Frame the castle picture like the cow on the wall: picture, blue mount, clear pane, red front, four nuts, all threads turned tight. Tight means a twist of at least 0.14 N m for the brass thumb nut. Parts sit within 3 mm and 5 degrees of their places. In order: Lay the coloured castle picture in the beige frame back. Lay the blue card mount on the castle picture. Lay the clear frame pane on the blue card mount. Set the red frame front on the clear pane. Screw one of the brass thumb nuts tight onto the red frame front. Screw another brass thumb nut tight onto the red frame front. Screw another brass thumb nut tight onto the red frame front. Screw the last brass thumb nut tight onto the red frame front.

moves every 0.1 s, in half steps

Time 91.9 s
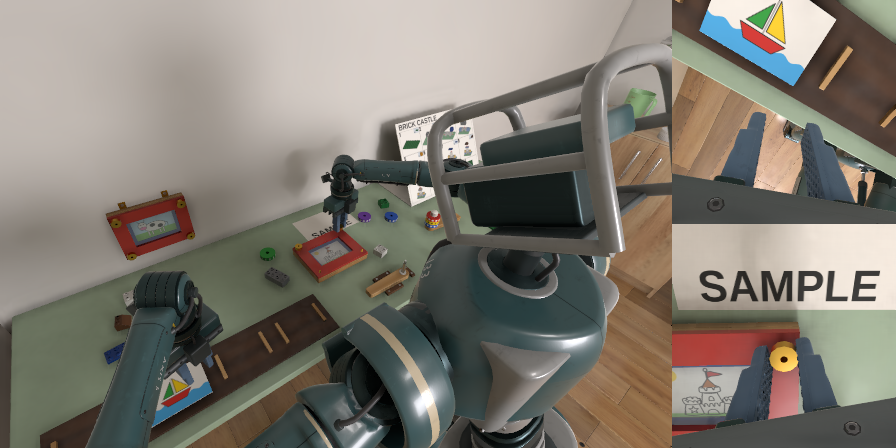C540 R511676453501600500567500574021e583614437 L443653325500600500561500579031e452610251

R500506500
R500506500
hold
hold
R500502500500524500497
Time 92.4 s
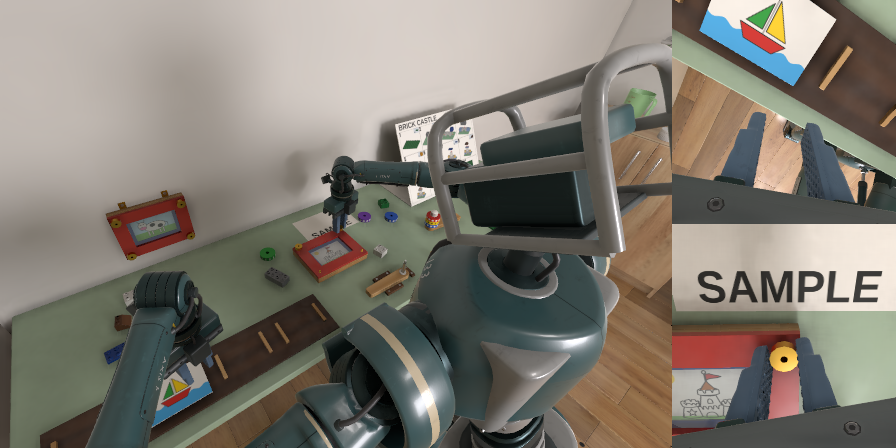C540 R511676453501600500568500573021e583615437 L443653325500600500561500579031e452610251

R500502500500554500500
R500502500500584500500
R500502500500606500500
R500502500500618500500
R500502500500622500500
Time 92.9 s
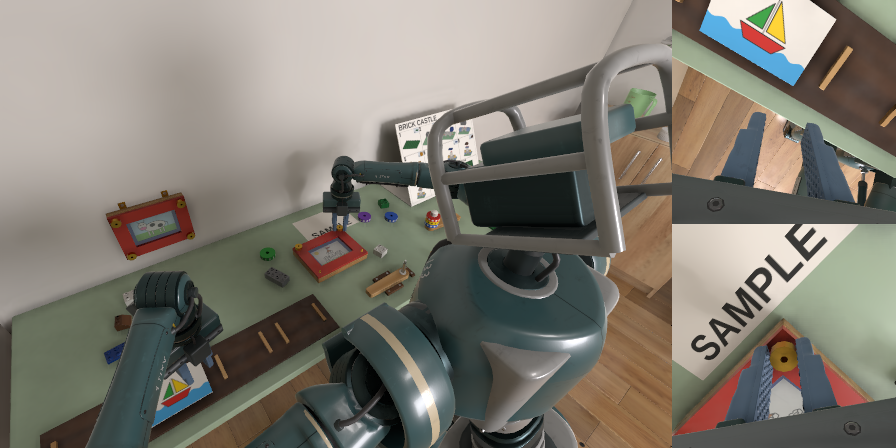C540 R511676453501600500600499493021e583616437 L443653325500600500561500579031e452610251

R500502500500622500500
R500502500500620500500
R500502500500620500500
R498502500502620500500
R498502500502622500500
